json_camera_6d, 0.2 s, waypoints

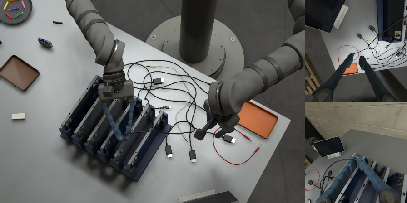R -85 102 1478, 14 97 22, -99 14 1, 3. L 188 80 1491, 2 36 93, -62 -73 30, 20. Camera 2444, -2 -36 -93
{"right": {"position": [-0.085, 0.102, 1.478], "rotation": [0.025, 0.214, -0.976, -0.989, 0.145, 0.006], "gripper": 0.003}, "left": {"position": [0.188, 0.080, 1.491], "rotation": [-0.786, 0.582, -0.209, -0.618, -0.729, 0.295], "gripper": 0.020}}

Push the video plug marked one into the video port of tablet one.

{"right": {"position": [-0.084, 0.107, 1.489], "rotation": [0.023, 0.224, -0.974, -0.989, 0.144, 0.010], "gripper": 0.000}, "left": {"position": [0.188, 0.081, 1.491], "rotation": [-0.786, 0.582, -0.208, -0.618, -0.728, 0.295], "gripper": 0.020}}
